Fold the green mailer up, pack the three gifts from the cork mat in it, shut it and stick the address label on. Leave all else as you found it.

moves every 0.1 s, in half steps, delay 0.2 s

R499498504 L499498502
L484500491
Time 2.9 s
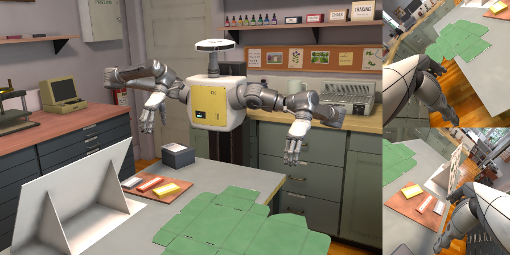C516 R457600594500600500447500415104t509490633i525612635m507613635r489613631e398556666 L593626559500600500553500585104t509510633i525388635m506387635r489387631e662610641

R499498502 L459502474
L435504459500498500500
L421506449
L414506443
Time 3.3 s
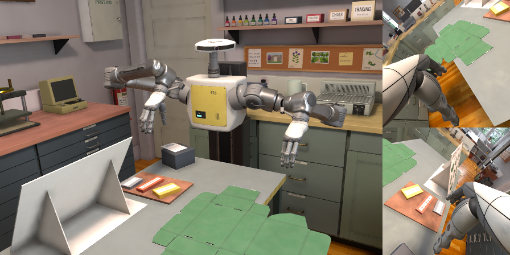C516 R457600594500600500447500415104t509490633i525612635m507613635r489613631e398556666 L588626556500600500552500585104t509510633i525388635m506387635r489387631e661608636

L410506442498498499500
L414506443
L419504446498498501500e451452422
L423504448e441506421
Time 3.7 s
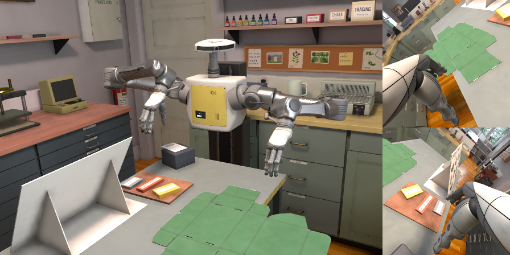C516 R457600594500600500447500415104t509490633i525612635m507613635r489613631e398556666 L569628543501600501551498586104t509510633i525388635m506387635r489387631e654594619

L418504444497498503500
L411506440498498501500
L406508441
L406506441498498501500
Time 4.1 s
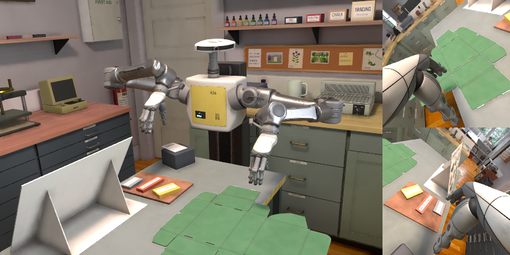C516 R457599594500600500447500415104t509490633i525612635m507613635r489613631e398556665 L555630533501600501550499587104t509510633i525388635m506387635r489387631e642592602

L408506443
L408506441
L408508441
L413512439
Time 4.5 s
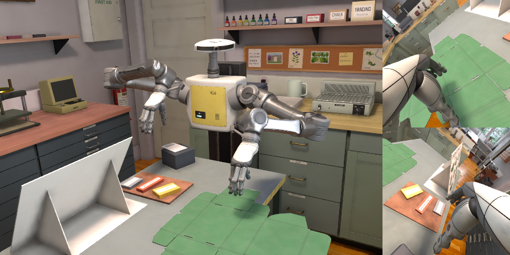C516 R457600594500600500447500415104t509490633i525612635m507613635r489613631e398556666 L536632519501600501549498587104t509510633i525388635m506387635r489387631e622604586

L418518436
L429526435
L441530438
L452530443
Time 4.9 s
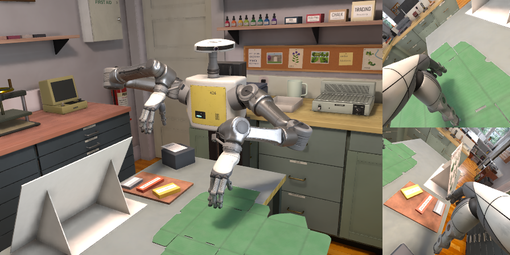C516 R457600594500600500447500415104t509490633i525612635m507613635r489613631e398556665 L516636504501600502549498587104t509510633i525388635m506387635r489387631e601609577

L461530454498500499500
L472530467
L484530483
L493524496
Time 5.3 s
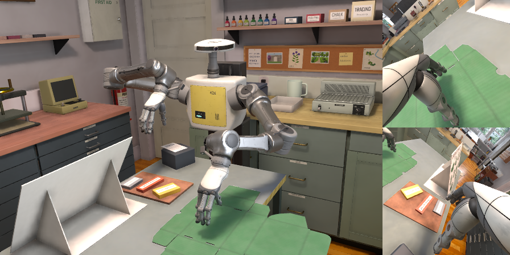C516 R457600594500600500447500415104t509490633i525612635m507613635r489613631e398556665 L507643492501600502549498587104t509510633i525388635m506387635r489387631e584611573

L498514501
L499502504
hold
hold
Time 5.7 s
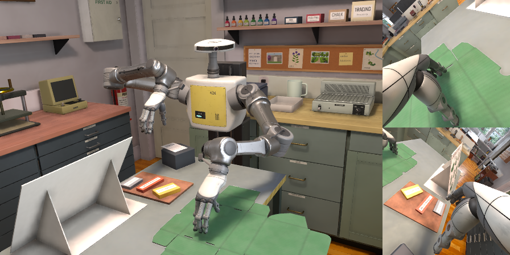C516 R457600594500600500447500415104t509490633i525612635m507613635r489613631e398556665 L506648490501600501549499587104t509510633i525388635m506387635r489387631e581613573

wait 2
L501496504
hold
L499496504
L499496504
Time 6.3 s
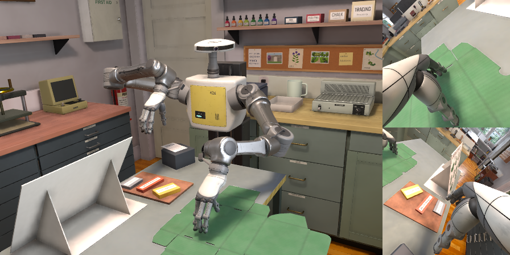C516 R457600594500600500447500415104t509490633i525612635m507613635r489613631e398556665 L506647491501600501549499587104t509510633i525388635m506387635r489387631e581613573

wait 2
L499506502
L498518501
L498522501
L499518502
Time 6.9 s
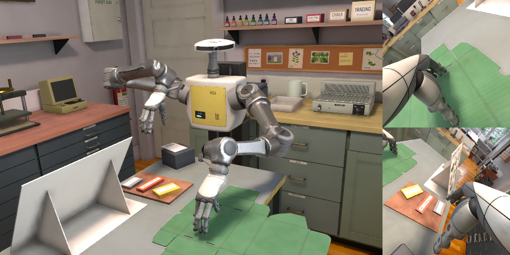C516 R457600594500600500447500415104t509490633i525612635m507613635r489613631e398556665 L506648491501600501549499587104t509510633i525388635m506387635r489387631e581613573

L499510502
hold
hold
L501508502500500500500
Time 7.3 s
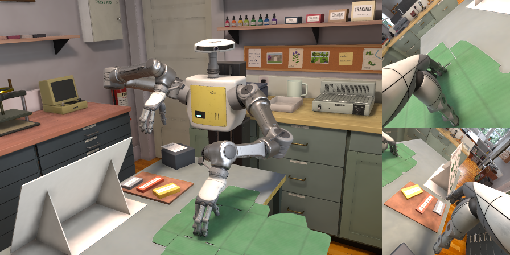C516 R457599595500600500447500415104t509490633i525612635m507613635r489613631e398556665 L505651491500600500549500587104t509510633i525388635m506388635r489387631e581615573

L503508505498502501500m500498501
L507508512
L511506522502504501500
L516506531502508501500
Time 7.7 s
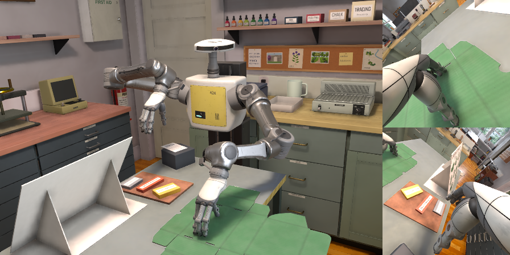C516 R457600594500600500447500415104t509490633i525612635m507613635r489613631e398556665 L506651491499600497550503587104t509510633i525388635m506388635r489387631e582616574

L520506541502512501500m500503501e541502509
L527506553502516499500m500504501
L532506563502518499500t500502499
L537506568502520501500t500503499m500506501
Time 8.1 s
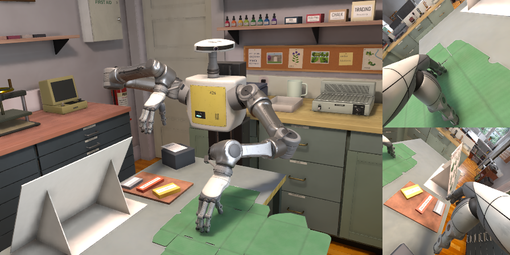C516 R456600594500600500447500415104t509490633i525612635m507613635r489613631e398556665 L509651497499600497555503583104t509509633i525388635m506384635r489387631e589617575

L536506570502520501500
L538506571502520501500m500505500
L538506571504518499500
L538506571504518499500m501505500
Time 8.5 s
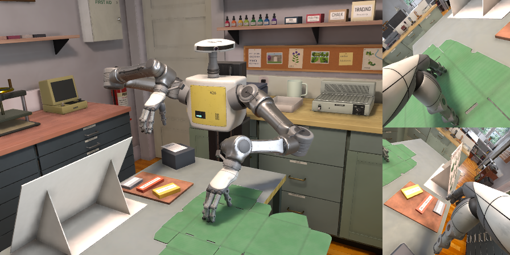C516 R457600594500600500447500415104t509490633i525612635m507613635r489613631e398556665 L516651510499600497566503575104t509510633i525388635m506386635r489387631e604617580

L538506571502518499500m501505501
L541506569502518499500
L543506570504518499500
L543506570504516499500
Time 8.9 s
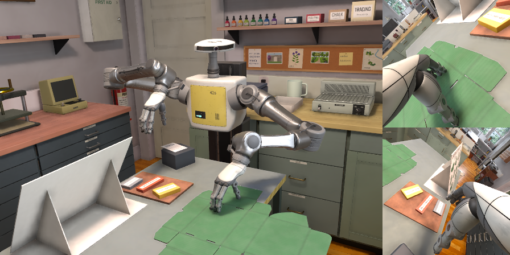C516 R457600594500600500447500415104t509490633i525612635m507613635r489613631e398556665 L523651522499600497574503567104t509511633i525388635m506387635r489387631e618614586

L543506568504516499500
L545506569504514499500t500501499
L546506567502514499500m501505501e555456540
L543504562502512499500t500499500m500504501e551450539
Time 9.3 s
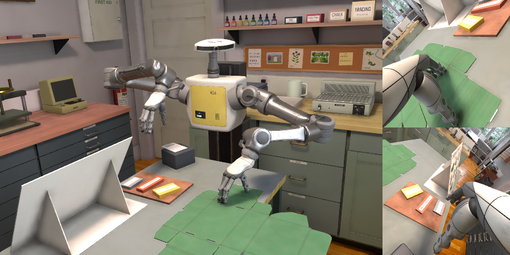C516 R457600594500600500447500415104t509490633i525612635m507613635r489613631e398556665 L533651538498600498582503556104t509511632i525388635m507388635r489387631e631609594

L539504554502510499500t500497501
L529504543504508499500t501495502
L522504533t501495501m500504501
L513504520502502501500t501494501
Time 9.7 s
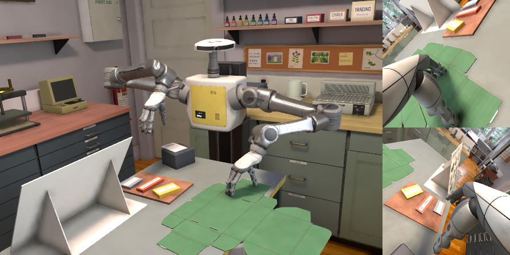C516 R457600594500600500447500415104t509490633i525612635m507613635r489613631e398556665 L542651549498600498587503549104t509512632i525388635m507388635r489387631e642598603

hold
Lt501496501
hold
L499502504
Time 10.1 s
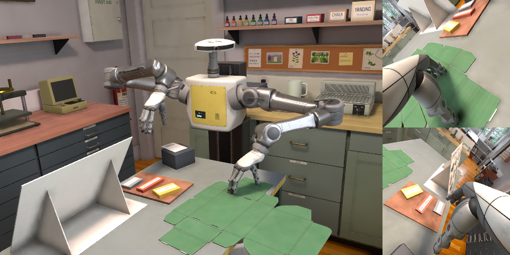C516 R457600594500600500447500415104t509490633i525612635m507613635r489613631e398556665 L544651552498600498588502548104t509510632i525388635m506386636r489387631e645594606

L498482501
L491462493m501506500
L467462470500492500500t500500501m500501499
L442478447500484500500t500503500m500497499
L426490430500476500500m500496500
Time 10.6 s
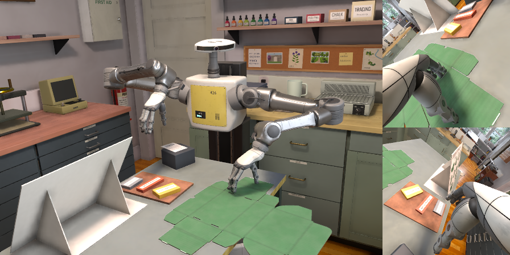C516 R457600594500600500447500415104t509490633i525612635m507613635r489613631e398556665 L543648551498600499588502548101t509507633i525388635m507391636r489387631e644592605

L421494424500474500500m500497500
L420496424498472499500t500501500
L421496424496472499500
L423496427496474501500
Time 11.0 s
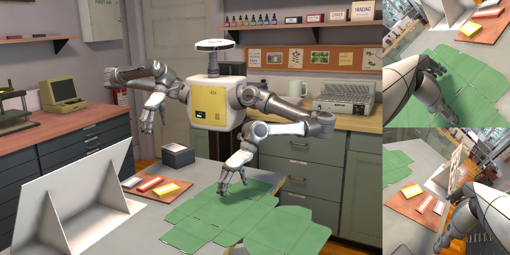C516 R457600594500600500447500415104t509490633i525612635m507613635r489613631e398556665 L529645537498600500579501561104t509509633i525388635m507388636r489387631e629606592

L428496432498476501500
L436500441498482499500
L447506450496486499500
L467520468
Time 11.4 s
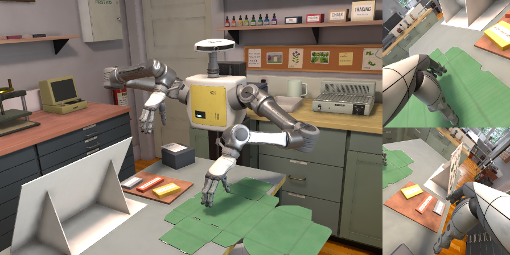C516 R457600594500600500447500415104t509490633i525612635m507613635r489613631e398556665 L513645521499600500566501575104t509510633i525388635m507388635r489387631e608614581

L485532486
L497530497
L499520502
hold
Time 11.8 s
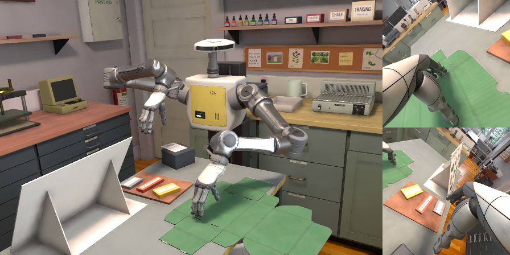C516 R456600594500600500447500415104t509490633i525612635m507613635r489613631e398556665 L505649513499600499562501579104t509510633i525388635m507388635r489387631e597617578

hold
L499506502502500501500
hold
L501506504
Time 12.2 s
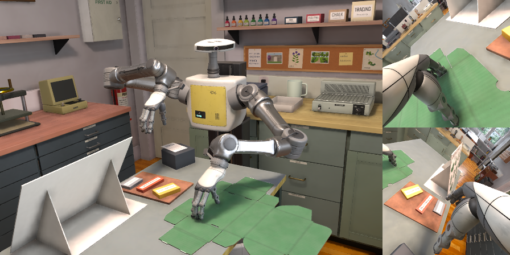C516 R457599594500600500447500415104t509490633i525612635m507613635r489613631e398556665 L505651513499600497562503579104t509510633i525388635m507387635r489387631e597618578

L504508509502502499500
L508510515502504499500
L513510522502506499500m500501501
L519510530502508501500t500502499
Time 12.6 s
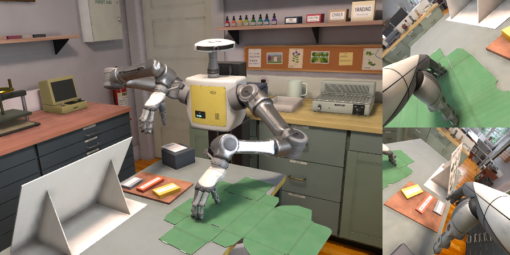C516 R457600594500600500447500415104t509490633i525612635m507613635r489613631e398556665 L505651513498600498562503579104t509510633i525388635m506387635r489387631e597618578

L525512536502512501500m501504501
L528512541500514500500t500504499
L531512544500514500500
L533512546500514500500m500504501
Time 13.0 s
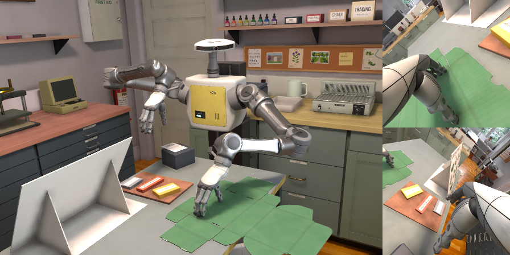C516 R456600594500600500447500415104t509490633i525612635m507613635r489613631e398556665 L508651518499600498567502575104t509509633i525387635m506385635r489387631e603618580

L535512547502514501500m500505501
L533514546502514501500m500506501
L531514544502512501500m501507501
L529514539502512501500m501508501
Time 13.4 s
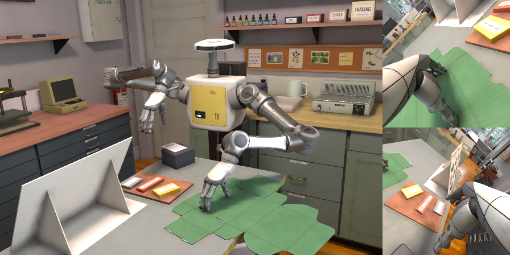C516 R457600594500600500447500415104t509490633i525612635m507613635r489613631e398556665 L515652527499600498574502568104t509511633i525387635m506383635r489387631e612616584

L522514531502510501500t500499500m501509501
L516514523502506501500i500501500
L510514515t500497501m501509501
Lt501496501
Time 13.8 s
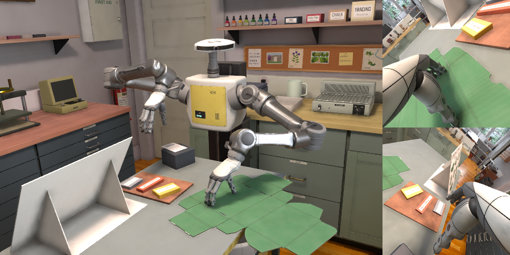C516 R457600594500600500447500415104t509490633i525612635m507613635r489613631e398556665 L520652534499600498579503561104t508513632i525387635m506384635r489387631e620614588

Lt501495502m501510502
Lt501494502
Lm501511502
Lt501494502
L504512507t501493502m501512502
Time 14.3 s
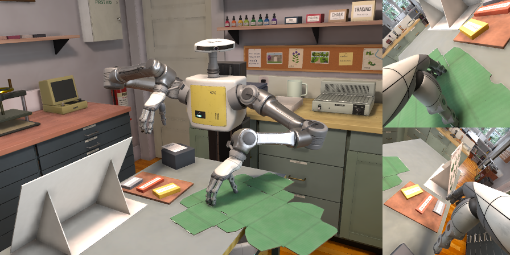C516 R457600594500600500447500415104t509490633i525612635m507613635r489613631e398556665 L521652535498600498579503561104t508513632i525387634m506385635r489387631e621614589

L507512512502502501500
L512512518502504501500t501493502m502513502
L518512524502504501500t501492502i500502500
L522512531502506501500i500503501m501514502
L529512539502508501500t501491503i500505502
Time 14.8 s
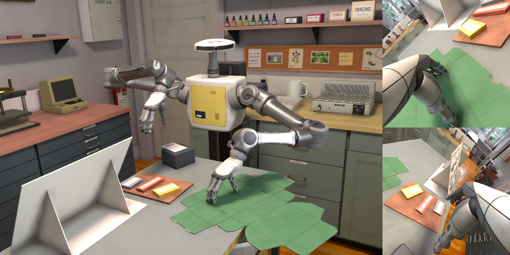C516 R457600594500600500447500415104t509490633i525612635m507613635r489613631e398556665 L522652536498600498580503560104t508513632i525387635m506385635r489387631e623613589

L533514545502508499500t501490503m500515502
L537514548502508499500t501489503i500505501
L537514548502510501500m501516501
L539514548502510499500t502489503
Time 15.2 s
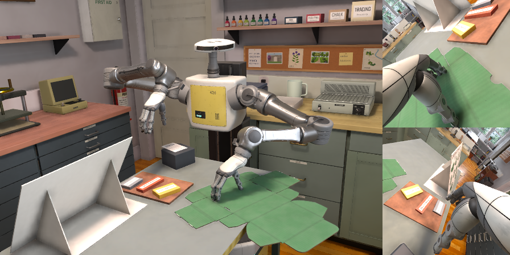C516 R457600594500600500447500415104t509490633i525612635m507613635r489613631e398556665 L527652543498600498583503556104t508512632i525390636m507385635r489387631e630610593

L538514550502510499500t502488503m501516501
L538514550502510499500t502487503i500504501
L540514551502510499500i500504501m500517501
L540514551502510499500t502486504i500506502
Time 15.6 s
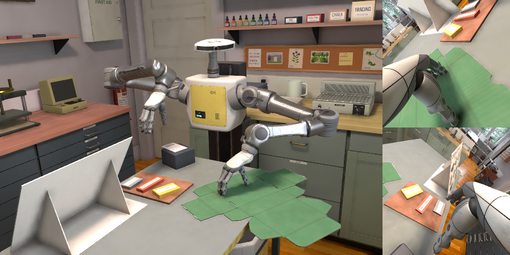C516 R457600594500600500447500415104t509490633i525612635m507613635r489613631e398556665 L534652552498600498587503550104t508512632i525392636m507386635r489387631e638603600

L540514549504512499500
L540514549504512501500t502488503i500508502
L542514549502512499500i500507501m501518500
L540512549502514499500i500506501
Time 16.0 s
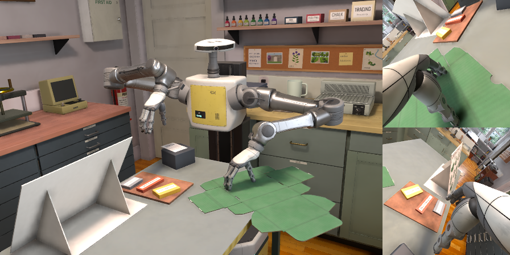C516 R457600594500600500447500415104t509490633i525612635m507613635r489613631e398556665 L541651561498600498590503543104t509511633i524392636m506386635r489387631e646592607

L540512549502518499500
L540512549502520499500
L539512548502522499500m501516501
L536512543502520499500t501490502i500505501
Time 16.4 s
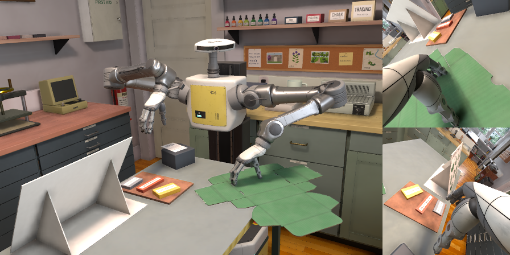C516 R457600594500600500447500415104t509490633i525612635m507613635r489613631e398556665 L549651570497600498594503534104t509511633i524394636m506388635r489387631e649573614

L535510539502518499500i501506501
L530508533502516499500t501491502
L522508527501512498500t501491502
L512510518t501493501m501513500
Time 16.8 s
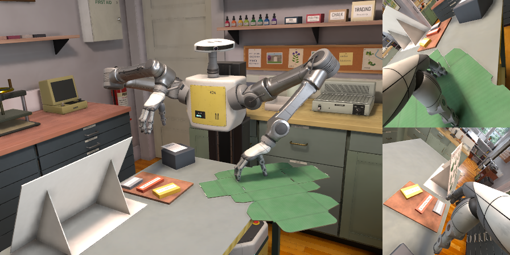C516 R456600594500600500447500415104t509490633i525612635m507613635r489613631e398556665 L555651577497600499598503520103t509511632i524395637m506389635r489387631e635541614

Lt501495501m501512500
L506510508503502497500t501496501i500504501m501511500
Lm501510500
hold
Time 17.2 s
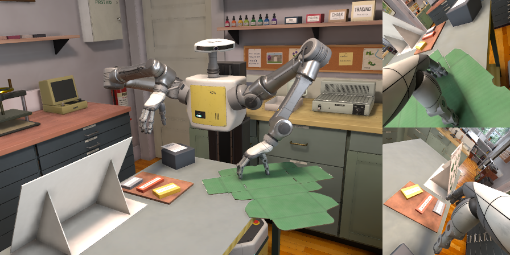C516 R457600594500600500447500415104t509490633i525612635m507613635r489613631e398556665 L557651580497600499599503515100t509510632i524397637m506391636r489387631e627532613

Lm502509500
Li501503501m502508500
Lm502507500
Li501504501m502506500
Li501502500
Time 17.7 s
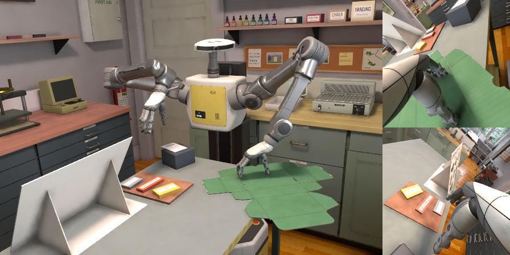C516 R457600594500600500447500415104t509490633i525612635m507613635r489613631e398556665 L557651580497600499599503514100t509510632i524397637m506391636r489387631e624530612

Li501501500m501505500
Li502500500
Lm501504500
hold
Li502499500m501504501
Lm501503500
Li502498499
Li502498499m500502500
Li502498499
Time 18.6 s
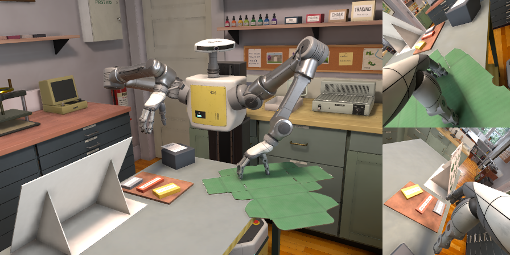C516 R457600594500600500447500415104t509490633i525612635m507613635r489613631e398556665 L558651580497600499599503514100t509509633i524396637m507390635r489387631e624530613

hold
Lm500501501
Li502500500
hold
Li501501500m499500500
Li501502501
Li501503501
Li501504501m499499500
Li501504501
hold
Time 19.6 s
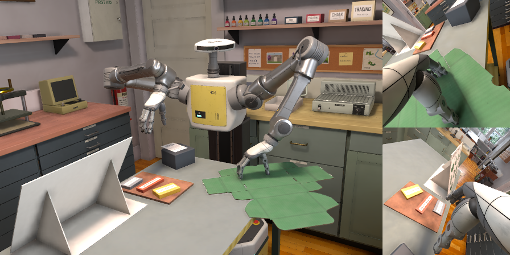C516 R457600594500600500447500415104t509490633i525612635m507613635r489613631e398556665 L558651580498600499599502514101t509509633i524395636m507389636r489387631e623530612

Li501505501m500498500
hold
Lm500498500
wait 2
Li501505502
hold
Li501507502
Li501505501
L503508505i501503500
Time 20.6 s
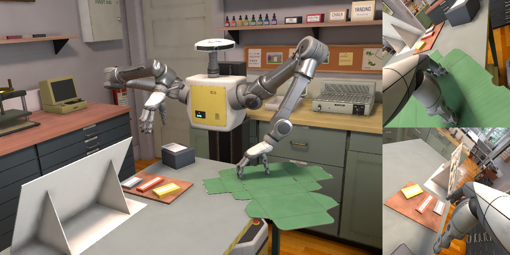C516 R457600594500600500447500415104t509490633i525612635m507613635r489613631e398556665 L557651580497600499599503514102t509509633i524396637m506387636r489387631e623530612

Li501501500m501500500
L504508507501502498500i501498499
L506508508501508498500i501496499
L506508510501512498500i502495499
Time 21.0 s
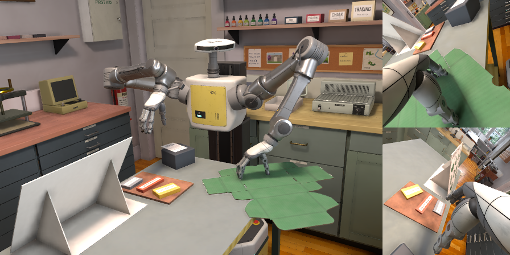C516 R457600594500600500447500415104t509490633i525612635m507613635r489613631e398556665 L557651580497600499599503514101t509510633i524397637m506387636r489387631e623530612

L506508510500518500500i502494498
L505508512500524500500i502494498m500501500
L506508510500528500500i502494498
L503508511502530501500i502493498
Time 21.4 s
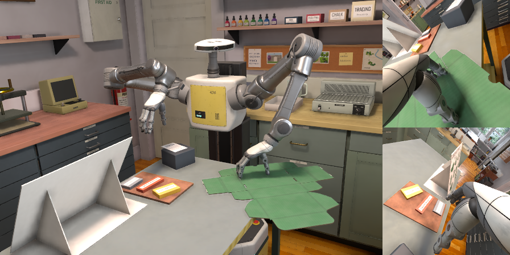C516 R457600594500600500447500415104t509490633i525612635m507613635r489613631e398556665 L558651581498600499600502506102t509508633i525393636m507387635r489387631e615525610

L504508509502530501500
L498508508502530501500i501494498
L495508505502530501500m502502500
L491508502502530501500i499500500
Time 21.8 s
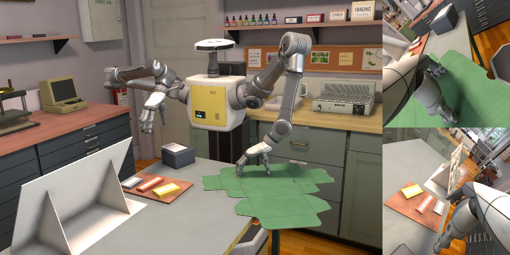C516 R457600594500600500447500415104t509490633i525612635m507613635r489613631e398556665 L559651582499600500599501487104t509508633i526387635m505386635r489387631e603522607

L489508501502528501500i498502501m503501501
L486506498501526502500
L484506498500526500500i499502501m504498501
L482508497500524500500
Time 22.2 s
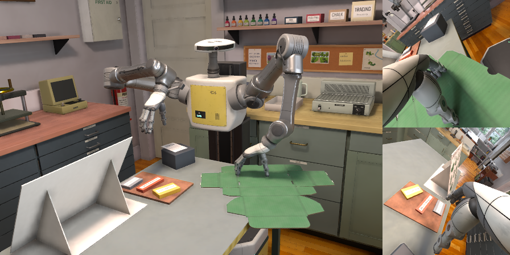C516 R457600594500600500447500415104t509490633i525612635m507613635r489613631e398556665 L557651582499600500595501470104t509509633i526385634m505389634r489387631e600524604

L482508497500520500500m503495500
L486506498500516500500m502493501
L490506499502514499500m501492501
L494506500m501491500
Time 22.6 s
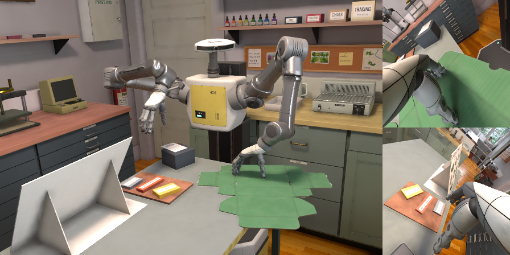C516 R457599594500600500447500415104t509490633i525612635m507613635r489613631e398556665 L554651581498600500589502454102t509509633i525389635m508392635r489387631e599526601

L495506503500504500500m500491499
Lm500491499
Lm500490499
Lm499489499e504512493
